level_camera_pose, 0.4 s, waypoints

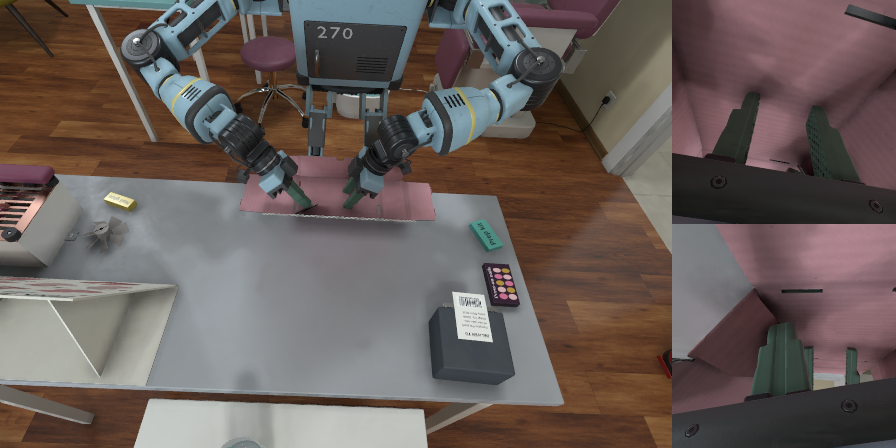R -48 641 542, 63 74 -21, 4 24 97, 0. L 58 656 576, -43 90 0, 0 0 -100, 40. Base. Camera 693, 3 80 60, 100 -4 0
R488660386563574479504524597000 L514664394457590500500500400040 B500500500

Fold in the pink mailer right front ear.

R476650390563574479504524597000 L514666394458591500500500400040
